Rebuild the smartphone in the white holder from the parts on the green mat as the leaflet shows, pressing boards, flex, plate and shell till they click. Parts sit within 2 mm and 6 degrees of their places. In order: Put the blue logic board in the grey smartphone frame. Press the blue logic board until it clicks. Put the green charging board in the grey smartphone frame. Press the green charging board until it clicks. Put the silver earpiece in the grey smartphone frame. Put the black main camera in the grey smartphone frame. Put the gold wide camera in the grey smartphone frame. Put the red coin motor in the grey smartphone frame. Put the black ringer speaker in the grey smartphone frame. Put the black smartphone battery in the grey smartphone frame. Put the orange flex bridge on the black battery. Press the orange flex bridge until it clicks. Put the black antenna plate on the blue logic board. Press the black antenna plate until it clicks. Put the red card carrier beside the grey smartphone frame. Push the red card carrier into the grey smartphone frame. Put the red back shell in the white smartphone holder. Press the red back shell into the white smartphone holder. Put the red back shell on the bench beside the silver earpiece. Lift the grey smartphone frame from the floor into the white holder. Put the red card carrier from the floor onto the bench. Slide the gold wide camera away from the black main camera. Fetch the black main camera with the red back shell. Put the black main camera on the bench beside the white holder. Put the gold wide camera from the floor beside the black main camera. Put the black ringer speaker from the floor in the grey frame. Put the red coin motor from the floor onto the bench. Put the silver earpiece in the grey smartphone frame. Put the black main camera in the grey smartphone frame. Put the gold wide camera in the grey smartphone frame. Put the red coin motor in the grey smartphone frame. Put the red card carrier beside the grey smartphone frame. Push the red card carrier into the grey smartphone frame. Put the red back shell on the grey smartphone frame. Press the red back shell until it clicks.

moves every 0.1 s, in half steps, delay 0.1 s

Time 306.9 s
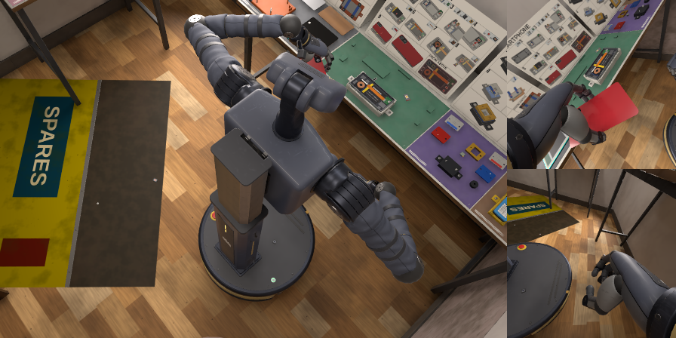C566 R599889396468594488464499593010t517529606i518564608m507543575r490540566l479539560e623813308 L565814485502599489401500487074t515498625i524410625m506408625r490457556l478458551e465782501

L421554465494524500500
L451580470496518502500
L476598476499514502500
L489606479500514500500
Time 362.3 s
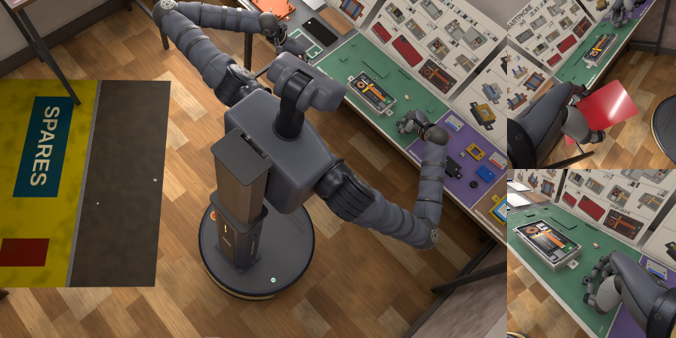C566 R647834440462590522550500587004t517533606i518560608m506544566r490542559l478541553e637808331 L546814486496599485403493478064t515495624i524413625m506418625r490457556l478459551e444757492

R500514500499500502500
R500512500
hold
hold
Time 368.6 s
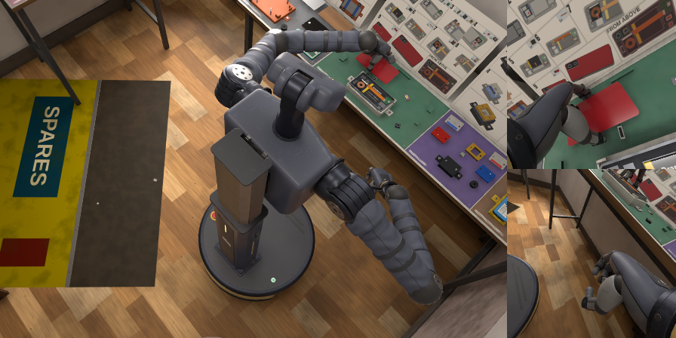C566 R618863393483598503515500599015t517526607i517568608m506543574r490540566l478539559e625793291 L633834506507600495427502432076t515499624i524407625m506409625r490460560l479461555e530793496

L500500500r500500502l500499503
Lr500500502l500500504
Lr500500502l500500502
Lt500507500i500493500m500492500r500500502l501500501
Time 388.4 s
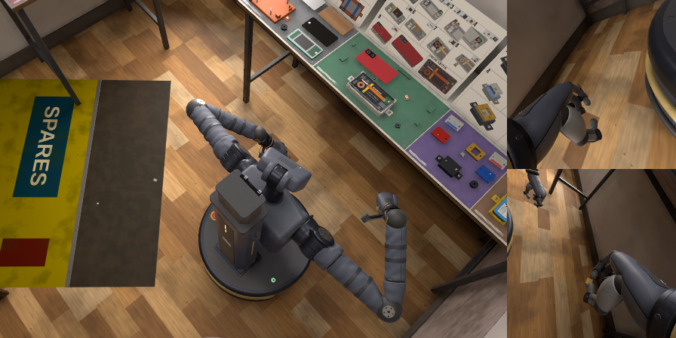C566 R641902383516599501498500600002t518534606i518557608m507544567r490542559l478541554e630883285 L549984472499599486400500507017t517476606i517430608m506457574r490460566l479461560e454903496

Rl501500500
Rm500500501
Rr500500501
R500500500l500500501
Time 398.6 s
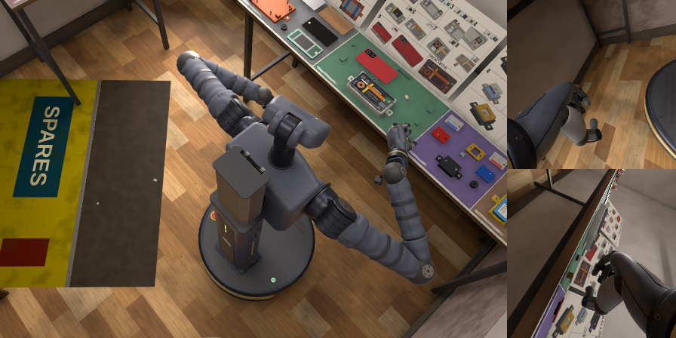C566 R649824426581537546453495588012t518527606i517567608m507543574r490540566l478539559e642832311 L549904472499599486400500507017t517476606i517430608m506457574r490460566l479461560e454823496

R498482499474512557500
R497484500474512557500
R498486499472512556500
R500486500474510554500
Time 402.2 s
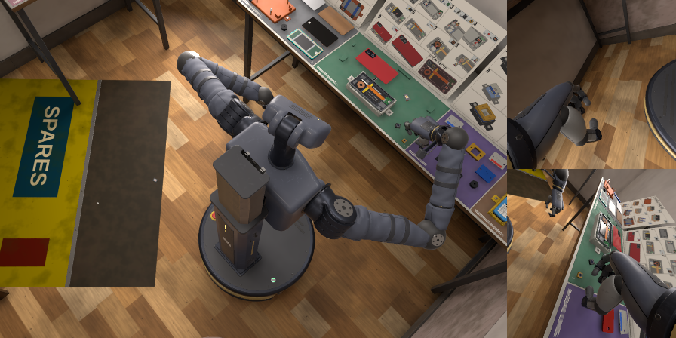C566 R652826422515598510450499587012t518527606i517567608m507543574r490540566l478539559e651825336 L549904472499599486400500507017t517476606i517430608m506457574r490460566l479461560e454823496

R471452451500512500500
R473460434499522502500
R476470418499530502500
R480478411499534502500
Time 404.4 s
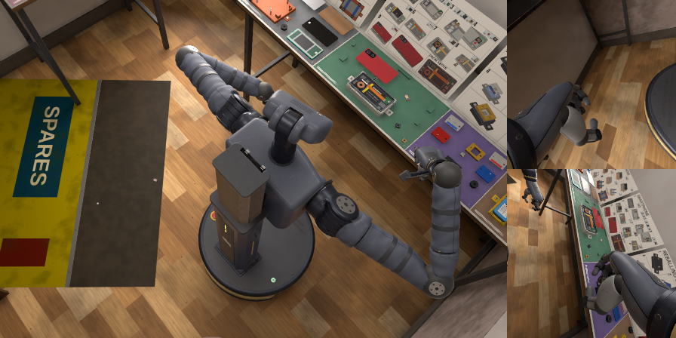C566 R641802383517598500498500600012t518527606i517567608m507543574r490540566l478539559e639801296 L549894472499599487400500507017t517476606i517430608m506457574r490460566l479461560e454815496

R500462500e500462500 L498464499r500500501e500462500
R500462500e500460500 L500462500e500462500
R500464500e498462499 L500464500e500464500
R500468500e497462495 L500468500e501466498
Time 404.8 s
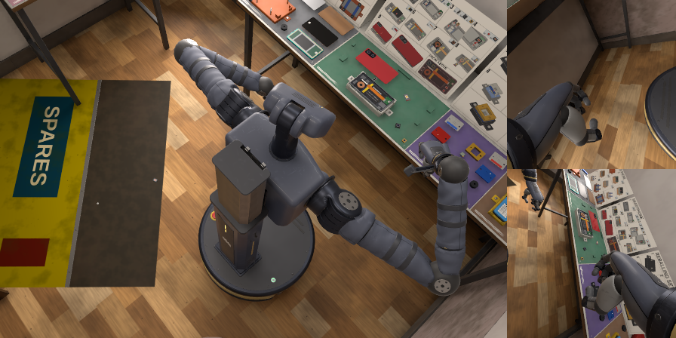C566 R641793383517599500498500600012t518527606i517567608m507543574r490540566l478539559e639793297 L549886472499599486400500507017t517476606i517430608m506457574r490460566l479461560e453806496

R500476500e492462488 L500476500e503470500
hold
hold
hold
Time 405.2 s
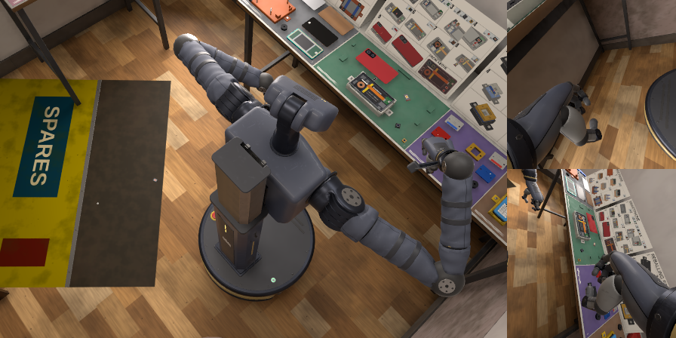C566 R641788383517598500498500600012t518527606i517567608m507543574r490540566l478539559e638786295 L549881472499599487400500507017t517476606i517430608m506457574r490460566l479461560e454800496

hold
hold
B500500501
B500500504
B500500509
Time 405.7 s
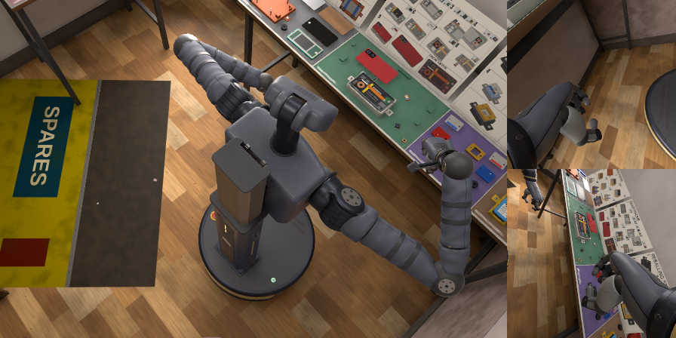C566 R641789383517599500497500600012t518527606i517567608m507543574r490540566l478539559e638787295 L549881472499599486400500507017t517476606i517430608m506457574r490460566l479461560e454801496

B500500516
B500500522
R499500502 L499500502 B500500527
B500500532
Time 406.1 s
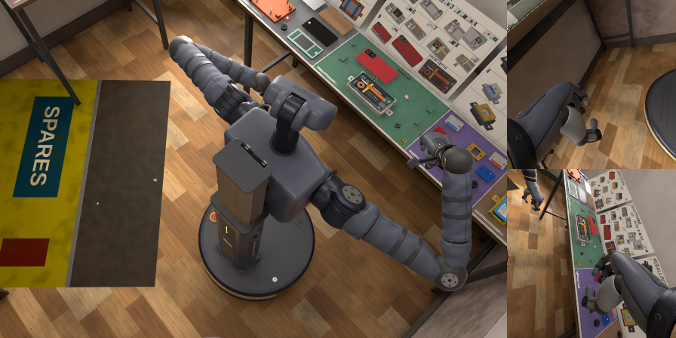C566 R640789388517599501493500600012t518527606i517567608m507543574r490540566l478539559e641787300 L544881473500599486400500502017t517476606i517430608m506457574r490460566l479461560e449801493

B500500538
L498500499 B500500543
B500500547
B500500552
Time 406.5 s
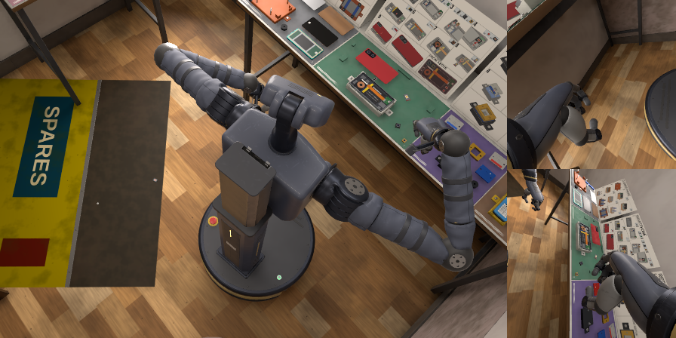C566 R638789402517599503482500598012t518527606i517567608m507543574r490540566l478539559e649787314 L533881475501599487400500491017t517476606i517430608m506457574r490460566l479461560e436800485

B500500557
R499500502 B500500561
B500500565
L499500502 B500500569
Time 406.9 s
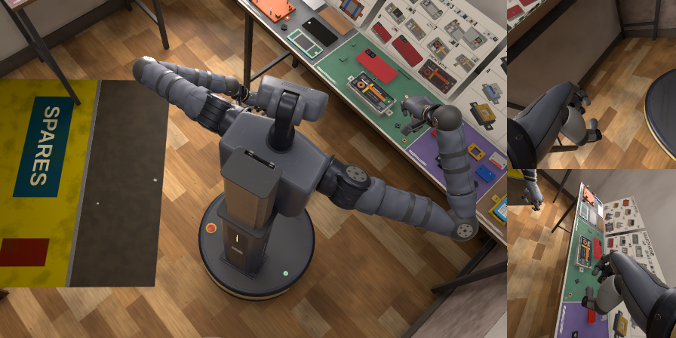C566 R632789421516599506466500594012t518527606i517567608m507543574r490540566l478539559e657787336 L516881476503599487403500475017t517476606i517430608m506457574r490460566l479461560e419800469

B500500572
B500500575
B500500578
B500500580
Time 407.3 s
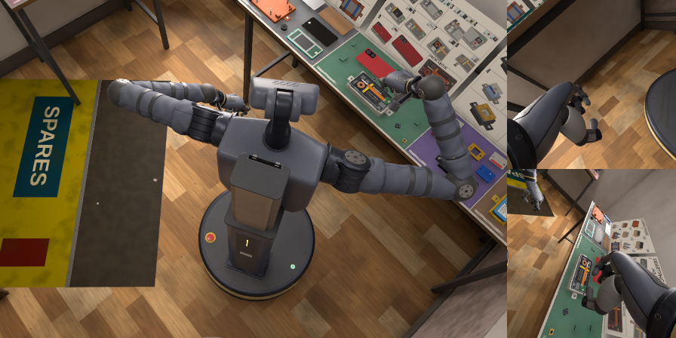C566 R619789443515599509447500585012t518527606i517567608m507543574r490540566l478539559e662787366 L495881472506599488411500455017t517476606i517430608m506457574r490460566l479461560e401800445

B500500582
B500500584
B500500586
B500500587
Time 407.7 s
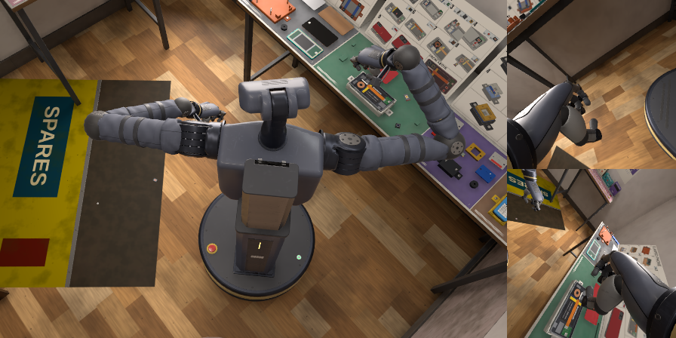C566 R600789465512599512428500569012t518527606i517567608m507543574r490540566l478539559e660787401 L472881463509599490424500435017t517476606i517430608m506457574r490460566l479461560e387800414

B500500587
L500500497 B500500587
B500500587
B500500587
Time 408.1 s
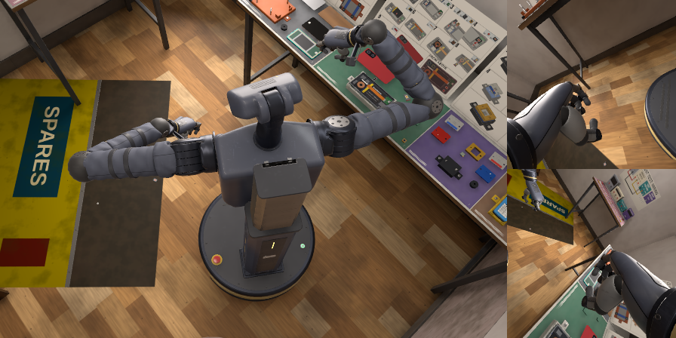C566 R574789483509599515413500549012t518527606i517567608m507543574r490540566l478539559e648787436 L451881447511599492444500417017t517476606i517430608m506457574r490460566l479461560e382800378

B500500586
B500500584
B500500583
B500500581
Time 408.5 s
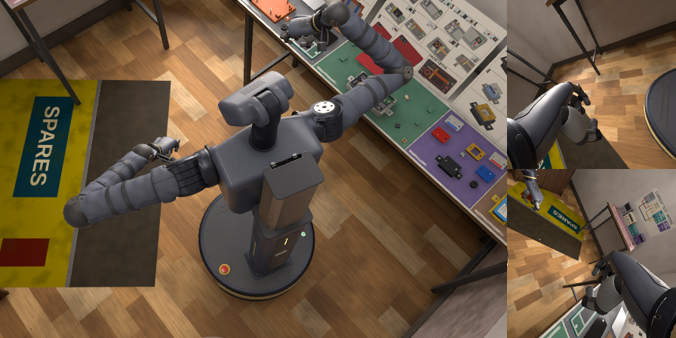C566 R544789492505599517403500525012t518527606i517567608m507543574r490540566l478539559e628787466 L434881427513599496466500406017t517476606i517430608m506457574r490460566l479461560e385800343

B500500578
B500500575
B500500572
B500500569
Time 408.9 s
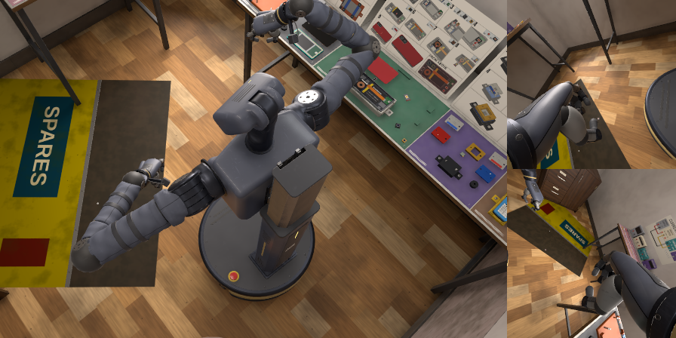C566 R516789495501599517400500501012t518527606i517567608m507543574r490540566l478539559e604787489 L424881405514599499489500401017t517476606i517430608m506457574r490460566l479461560e397800312

B500500565
L499500502 B500500561
B500500557
B500500552
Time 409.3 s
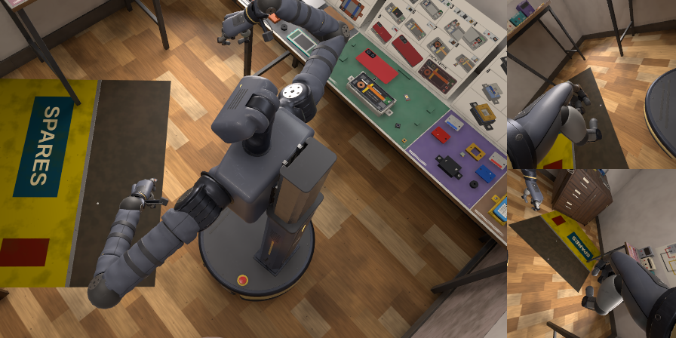C566 R492789491497599517402500482012t518527606i517567608m507543574r490540566l478539559e580787503 L420881386514599501509500400017t517476606i517430608m506457574r490460566l479461560e411800289

L502498501 B500500547
B500500543
B500500538
R502500501 B500500532
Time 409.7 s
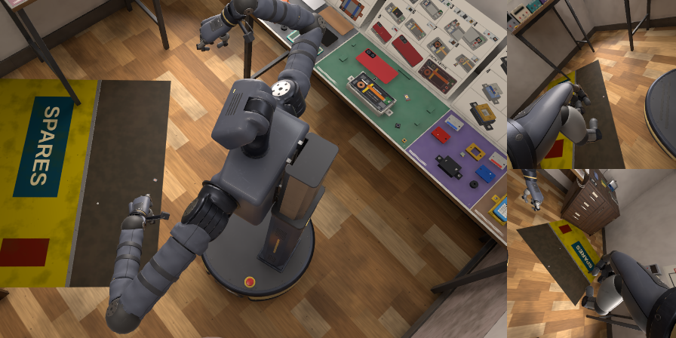C566 R476789486495599516405500468012t518527606i517567608m507543574r490540566l478539559e560787510 L420881371513599503524500403017t517476606i517430608m506457574r490460566l479461560e425800274

B500500526
B500500521
B500500516
R502500501 L500500503 B500500510
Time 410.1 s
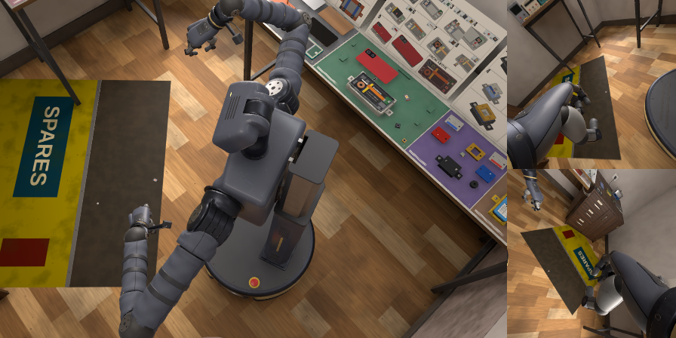C566 R467789482493598516408500460012t518527606i517567608m507543574r490540566l478539559e549787513 L420881363513599504532500405017t517476606i517430608m506457574r490460566l479461560e433800266

B500500505
L500500500 B506500503
B518500506
B532501511
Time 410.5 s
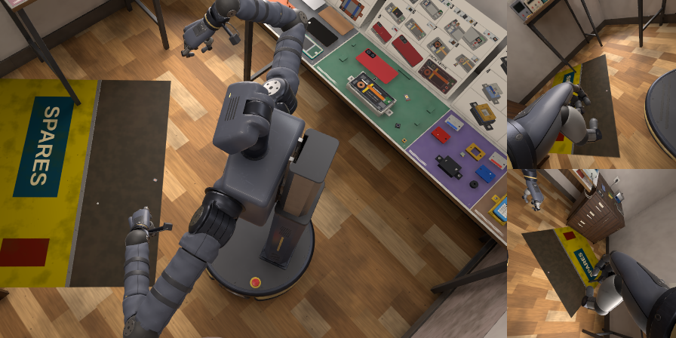C566 R464788481493598516409500458012t518527606i517567608m507543574r490540566l478539559e546787514 L420881361512599505534500406017t517476606i517430608m506457574r490460566l479461560e435801265

B544501516
B554501518
B560501520
R498500499 B562501523
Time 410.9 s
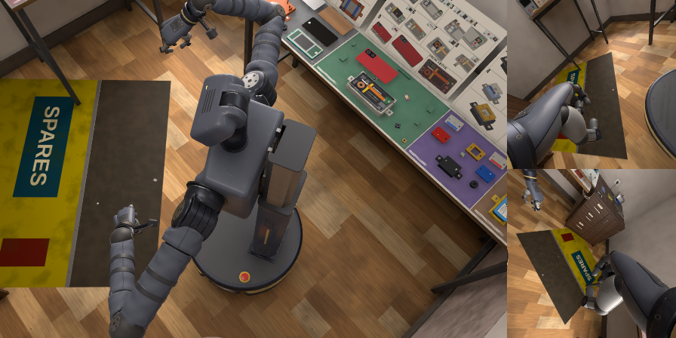C566 R443789486492598516411500454012t518527606i517567608m507543574r490540566l478539559e524787522 L404881364512599505538500407017t517476606i517430608m506457574r490460566l479461560e424800268

B560501523
B556501521
R503498500 B548501518
B537501513
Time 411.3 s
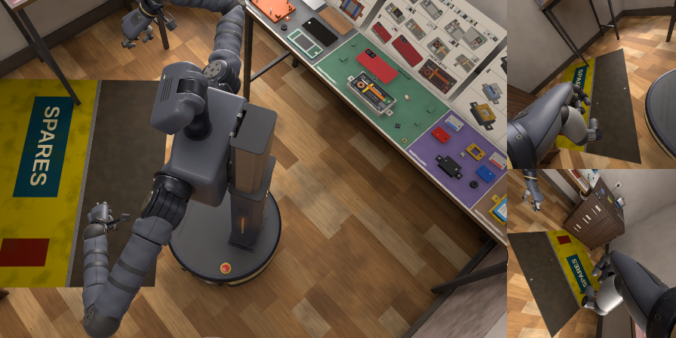C566 R412789491492599515415500448012t518527606i517567608m507543574r490540566l478539559e490787532 L382881367512599506544500410017t517476606i517430608m506457574r490460566l479461560e408800272

B524500508
B510500502
hold
hold
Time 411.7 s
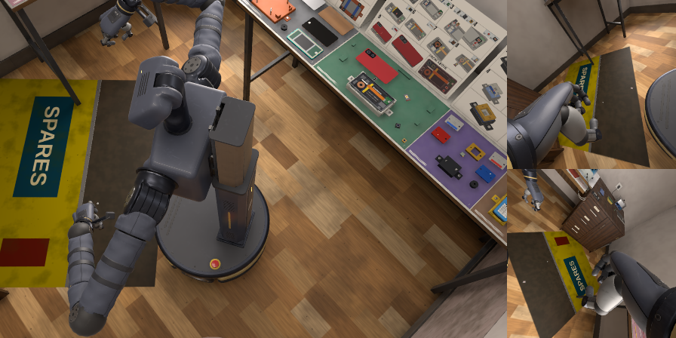C566 R398789492491599515416501446012t518527606i517567608m507543574r490540566l478539559e476787536 L371881368512599506546500411017t517476606i517430608m506457574r490460566l479461560e400800274

hold
hold
hold
hold
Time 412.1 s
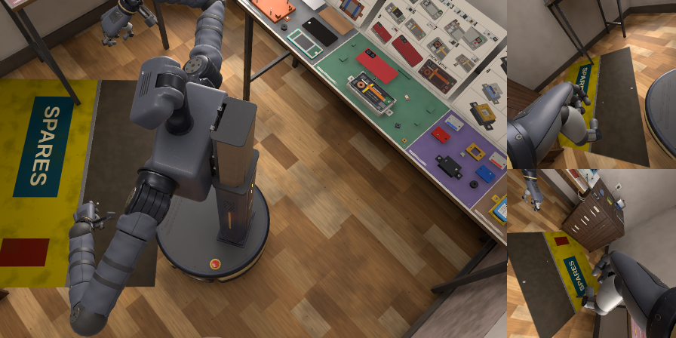C566 R399789492491599515416500446012t518527606i517567608m507543574r490540566l478539559e476787536 L372881367512599506546500411017t517476606i517430608m506457574r490460566l479461560e400800274

R497518497498498499500 L491504511501498498500t500496500i500504500
R491542495497494497500 L479510524503494497500t500495500i500505500
R487568491497490497500 L464516543503490497500t501496500
R484586488495488496500 L450520557504488495500i501504500
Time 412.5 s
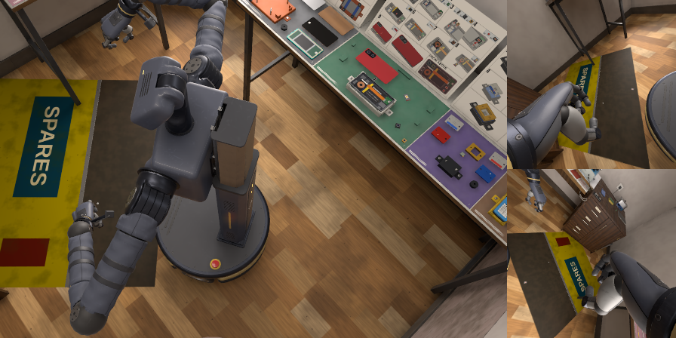C566 R399793492492599514417501444012t518527606i517567608m507543574r490540566l478539559e478787535 L370882370513599508548500412013t517473606i517433608m506457574r490460566l479461560e399803275

R481596486494486495500 L440524568505484494500t500499500i500503500
R479602487493486496500 L437528575505482494500t500498500
R479602487493486496500 L434528578507482495500t500500499i500503499r500500499
R479602487494484495500 L434528578508482494500t500499500i500501500
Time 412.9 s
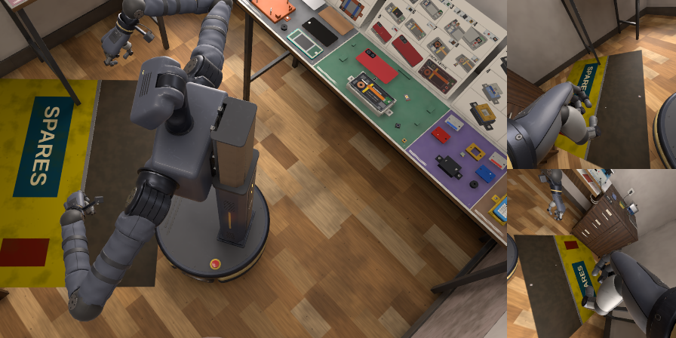C566 R395813489494599509423501436012t518527606i517567608m507543574r490540566l478539559e482788535 L358887384516598512557501418008t517470606i518436608m506457574r490460566l479461560e391817286

R479602484494484495500 L435530576508482494500t500499499i500503499l500500499
R478604486493486496500 L433530577505482494500t500499500i500499500l501500500
R481602486493486496500 L434528575505482494500
R482602484494486495500 L434526575507482495500r500500501
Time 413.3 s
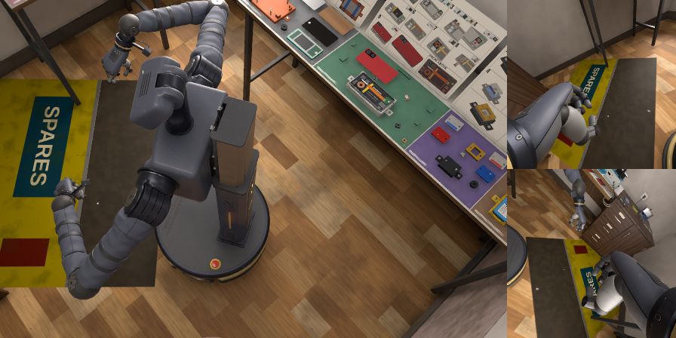C566 R390835485498600503431501428012t518527606i517567608m507543574r490540566l478539559e478798534 L344894401520596520568501426006t518469606i518438607m506457574r490460566l479461559e384829303

R486602480495484496500 L435528576507482495500e473528588
R491602476497484495500 L434530578507482495500e473520594
R496602475497482495500 L434530575507482495500
R497602473497482495500 L437528572507482495500
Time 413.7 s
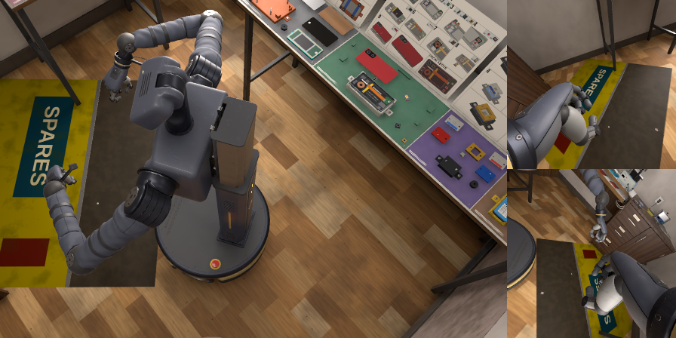C566 R388858481502600499440501420012t518527606i517567608m507543574r490540566l478539559e473811531 L330900418522594527577501436007t518469606i518436608m506457574r490460566l479461560e378836322

R498602472497484495500 L446522562505486497500
R498600472497484495500 L459518547503488497500
R500600470497482495500 L469514532501490498500
R500600470495482493500e468548469 L480510520503494500500
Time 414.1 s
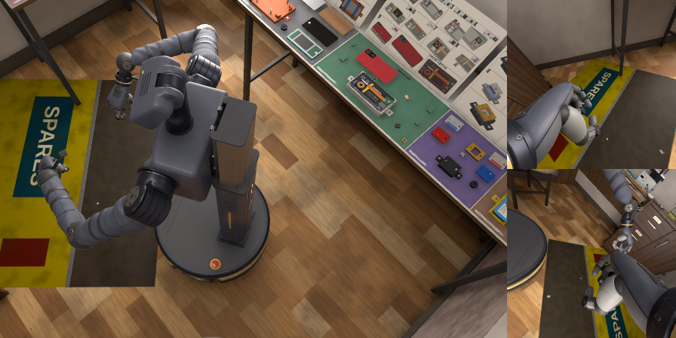C566 R387880475507600497450501413012t518527606i517567608m507543574r490540566l478539559e467823525 L319905432523592533583500444007t518469606i518436608m506457574r490460566l479461560e375837341

R500596473497484495500 L489504509
R499584477498486496500
R500562482498488496500
R499540489 L500500500
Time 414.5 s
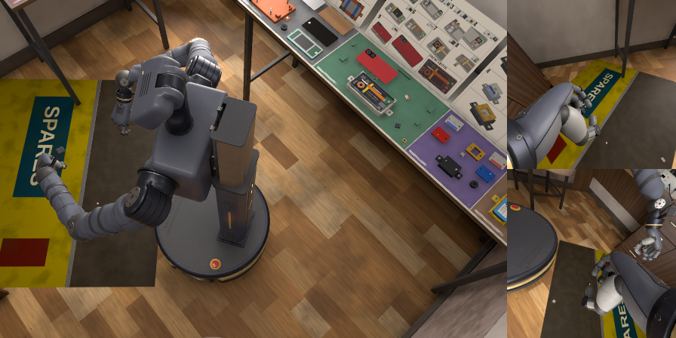C566 R387900469512599495462500408012t518527606i517567608m507543574r490540566l478539559e460833518 L316906435522591535584500446007t518469606i518436608m506457574r490460566l479461560e375837346

R500520494500496500500 L500500500
hold
hold
hold
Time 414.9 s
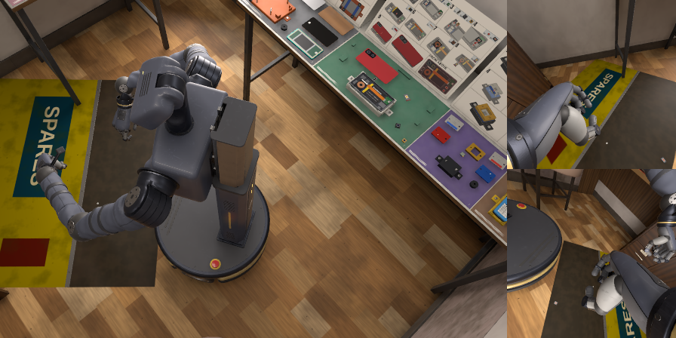C566 R387906468513599495465500406012t518527606i517567608m507543574r490540566l478539559e458836515 L316906435522591535584500446007t518469606i518436608m506457574r490460566l479461560e375837346

R499500502 L500502500
R500506500 L500506500
R498512499e500512500 L500512500e498510499
R500520500e500522500 L500518500e497520497
R500524500e502528501 L500526500e500528497
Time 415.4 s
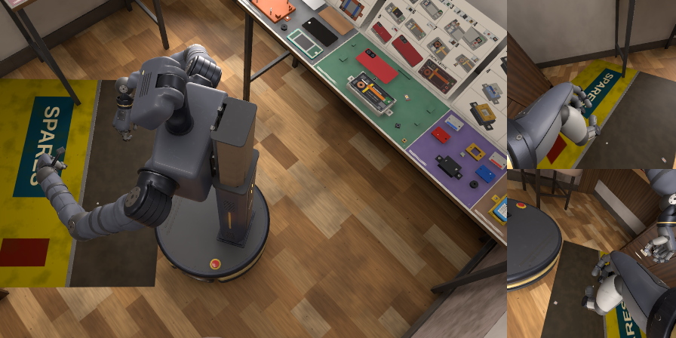C566 R387907468513599495465500406012t518527606i517567608m507543574r490540566l478539559e458837515 L316907435522591535584500446007t518469606i518436608m506457574r490460566l479461560e375838347

R500530500e502532501 L500532500e500532500
R500538500e500538500 L501538498e500538500
R500544500e500542500 L500542500e502542501
R500548500e500544497 L500550500e502544504
